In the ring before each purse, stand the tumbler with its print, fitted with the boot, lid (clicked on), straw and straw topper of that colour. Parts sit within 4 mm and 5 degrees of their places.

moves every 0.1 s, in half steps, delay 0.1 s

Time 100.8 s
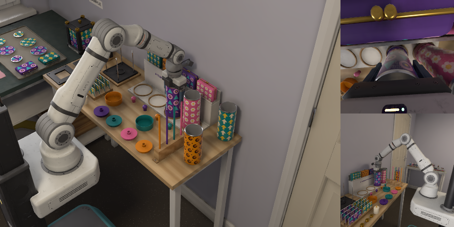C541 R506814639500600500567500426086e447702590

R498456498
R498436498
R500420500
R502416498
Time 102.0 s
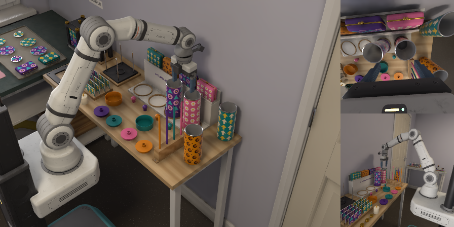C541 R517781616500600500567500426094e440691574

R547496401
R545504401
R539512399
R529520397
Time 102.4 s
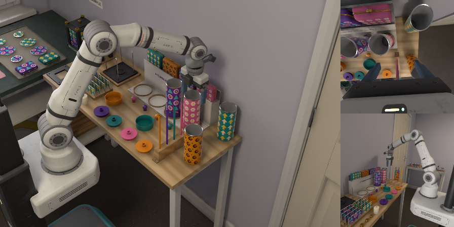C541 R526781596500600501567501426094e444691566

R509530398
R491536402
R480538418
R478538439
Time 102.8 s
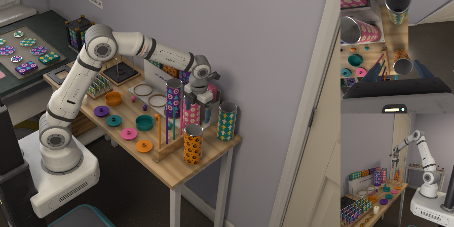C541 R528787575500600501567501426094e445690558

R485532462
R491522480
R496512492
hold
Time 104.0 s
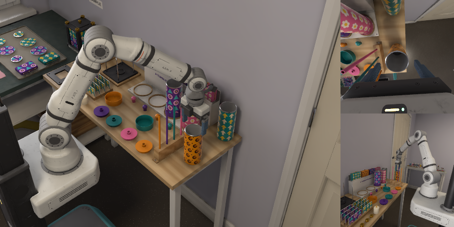C541 R525794568500600500567500426094e445689555

R500548502
R500564500
R500572500
R500568500
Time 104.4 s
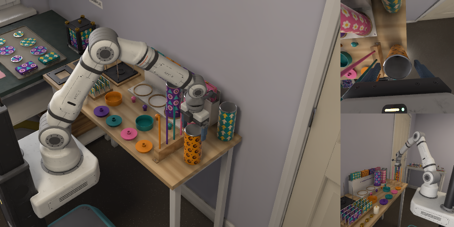C541 R525803568500600500567500426094e449692556

R500558500
R500540500
R500522500
R500510500
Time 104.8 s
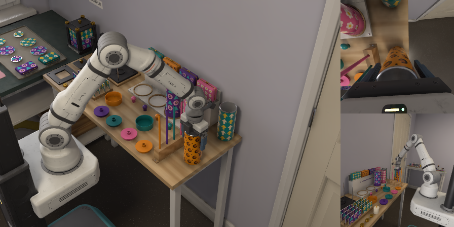C541 R525816568500600500567500426094e455696557

hold
hold
R498498500500500500460
R498498500500500500460
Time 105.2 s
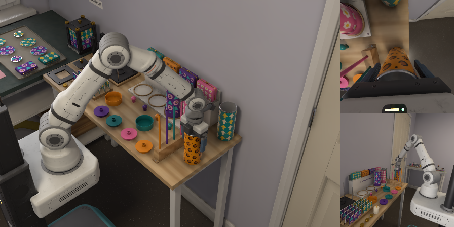C541 R525817568500600500567500426094e456697557

R500498500500500500460
R500500500500500500460
R500500500500500500460
R500500500500500500490
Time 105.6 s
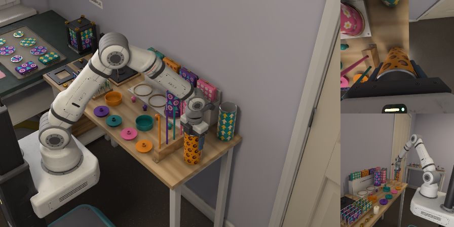C541 R525817568500600500567500426071e456697557

R500498500500500500490
R500490500500500500490
R500478502
R502456510
R505434520
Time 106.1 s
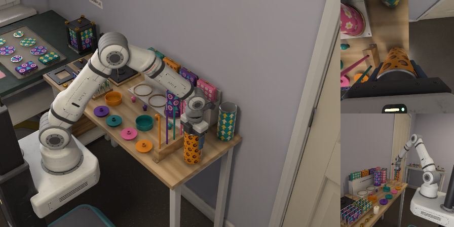C541 R525815568500600500567500426071e455696557

R509416534
R511406546
R513402552
R511402556
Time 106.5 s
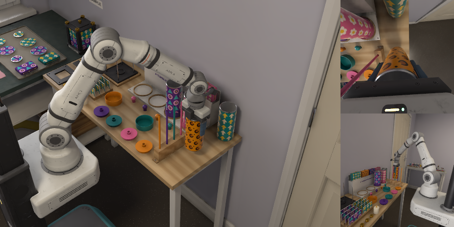C541 R526799575500600500567500426071e449692558

R510402558
R506406560
R494412566
R478420571
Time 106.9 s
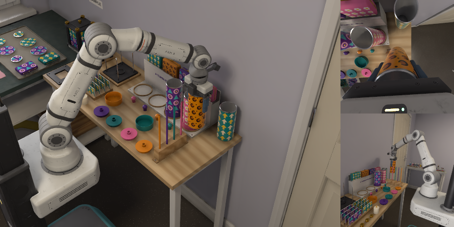C541 R529779587500600500567500426071e444690562

R456438575
R438458576
R422480572
R412498566
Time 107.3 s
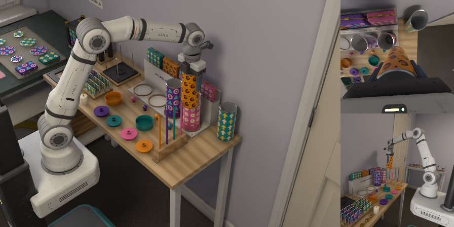C541 R520766602500600500567500426071e437687566

R408514560
R407522556
R407528554
R409532554
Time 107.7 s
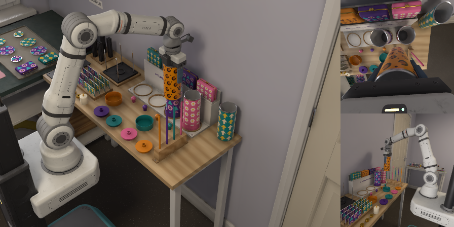C541 R502768615500600500567500426071e426683567

R409536556
R411538556
R413542556
R415544556
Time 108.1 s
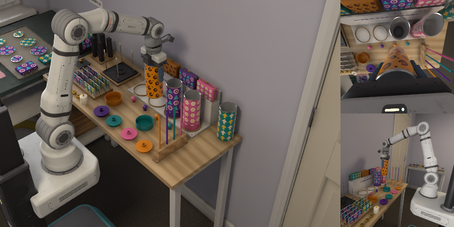C541 R483776627500600500567499426071e419681569

R417548556
R417550556
R419552554
R419552554
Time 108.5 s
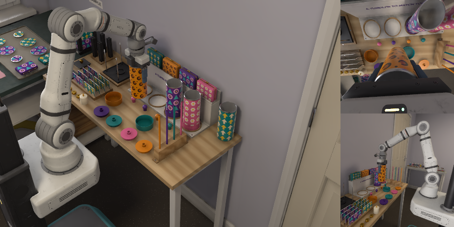C541 R465786639500600500567499426071e416682574

R421554554
R423554554
R435548546502500502500
R447540537
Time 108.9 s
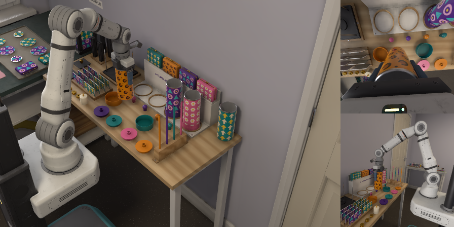C541 R449798650501600499567499426071e414684583

R465530523
R478520515
R492508506
R498500502
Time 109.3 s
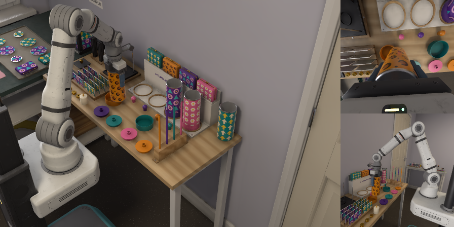C541 R440805656500600500567500426071e413687589

hold
hold
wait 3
R494498508
R486500516
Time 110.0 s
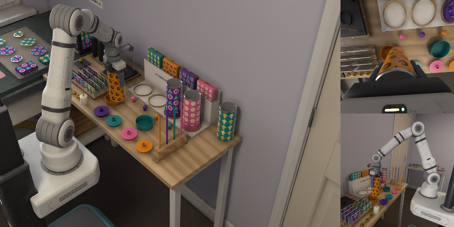C541 R440805656500600500567500426071e413687589

R475502529
R469506537
R475516529
R488528514
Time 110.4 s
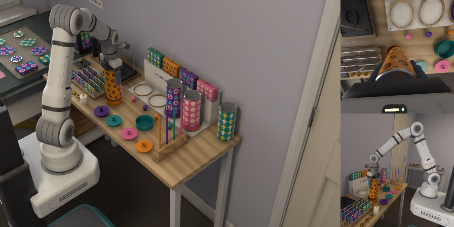C541 R435806662500600500567500426071e412689593

R498532504
R500532502
R500530500
R500536500
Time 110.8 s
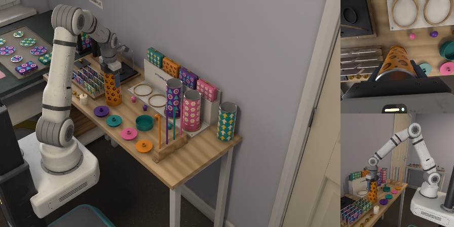C541 R434812663500600500567500426071e412691597

R500534500
R500528500
hold
hold
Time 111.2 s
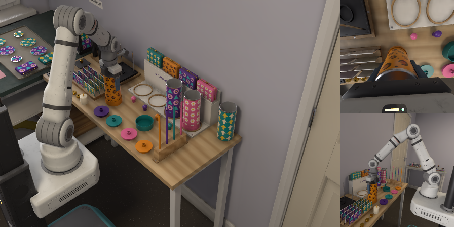C541 R434816663500600500567500426071e413693600

R502506500
R502492498
R508470498
R518446498
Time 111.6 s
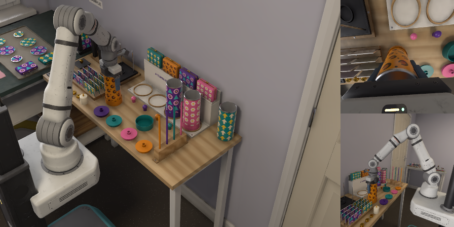C541 R434815663500600500567500426071e413693599

R542434497
R568438494
R592454494
R604474493
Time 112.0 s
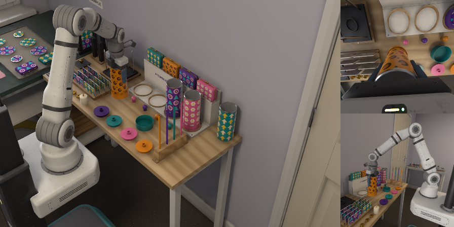C541 R445803662499600500567501426071e414689594

R610496493
R610508493
R608516493500500498500
R604520493
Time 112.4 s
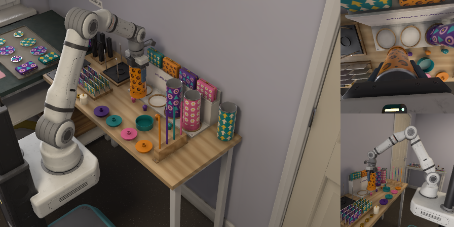C541 R467803661499600500567501426071e424693595

R592520494
R574520494
R548516497
R526514499
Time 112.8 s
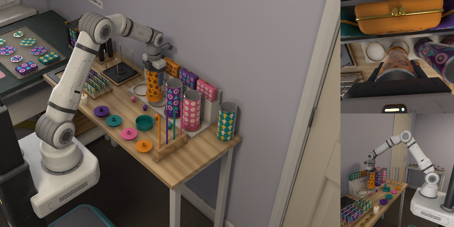C541 R485807660500600500567500426071e435699598

R510506500
hold
hold
hold
hold
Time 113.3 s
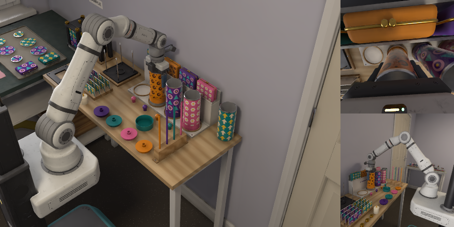C541 R488809660500600500567500426071e437701599

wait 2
R500504500
R500510500
R500516498
R500516498
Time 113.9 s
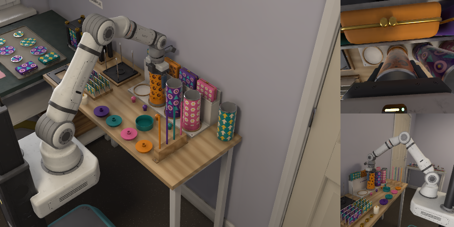C541 R488810660500600500567500426071e438701599

R500516500
R500512500
hold
R498504498
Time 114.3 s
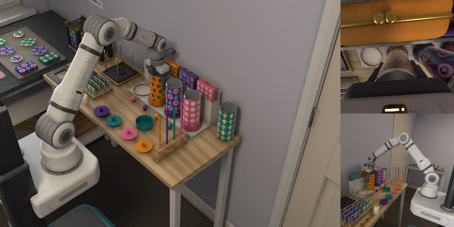C541 R488813660500600500567500426071e438703600

hold
hold
R498506498500500500515
hold
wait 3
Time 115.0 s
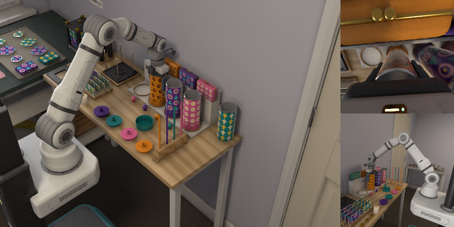C541 R487814660500600500567500426082e438703600

R500498500
R500492500
R500482500
R500464500
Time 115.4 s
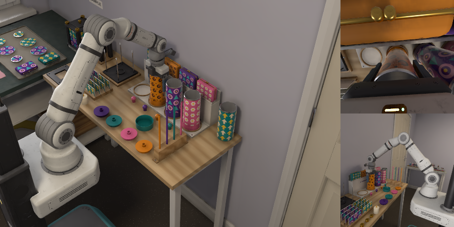C541 R487813660500600500567500426086e438702600

R500442500
R500424500
R500416500
R508422492
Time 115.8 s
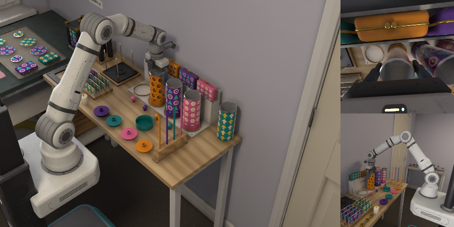C541 R487803660500600501567500426086e436699597

R521438477
R539450457498500500508
R558456440
R570460428
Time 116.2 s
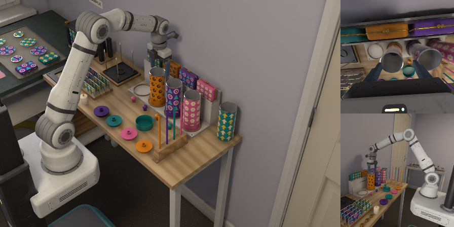C541 R492789655500600500567500426086e434695591

R576468420
R576478418
R578486416
R580494416
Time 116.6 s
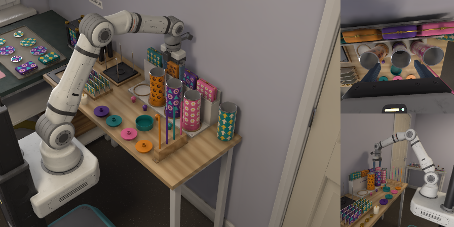C541 R507782640500600500567500426094e439693583

R580502416
R580508418
R582514420
R586516426
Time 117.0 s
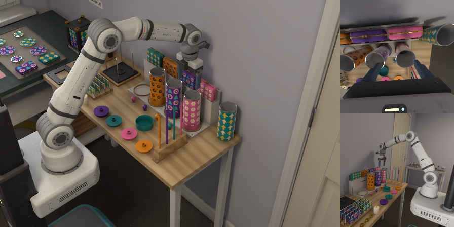C541 R524782622500600500567500426094e447696577

R592520434
R597522445
R601526457
R597528467
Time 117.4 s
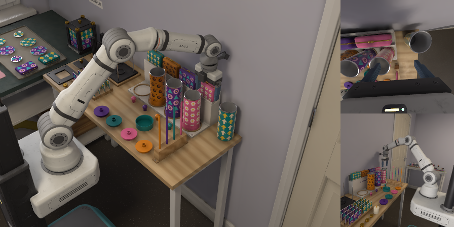C541 R543786608500600500567500426094e459704574

R585528476
R562526484
R538522491
R518514498
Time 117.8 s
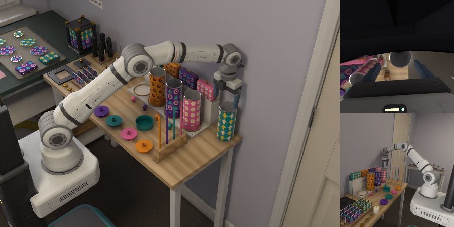C541 R560792603500600500567500426094e473718573

hold
R500500500
hold
hold
hold
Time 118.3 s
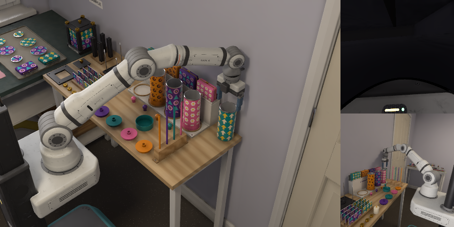C541 R563793602500600500567500426094e475721574

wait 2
R500506500
R500516500
R500534500
R500548500
R500564500
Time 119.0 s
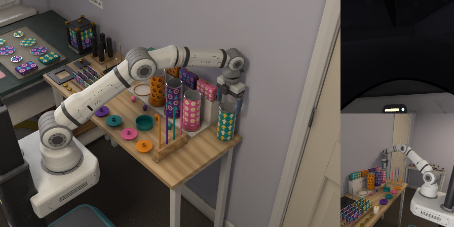C541 R563797602500600500567500426094e475722574

R500572500
R500570500
R500558500
R500538500
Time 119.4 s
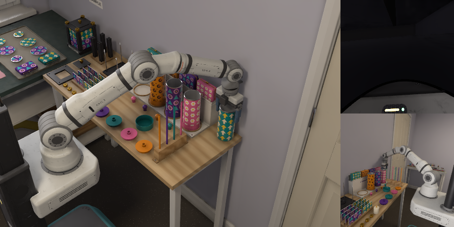C541 R563811602500600500567500426094e478726575

R500524500
R500510500
hold
hold
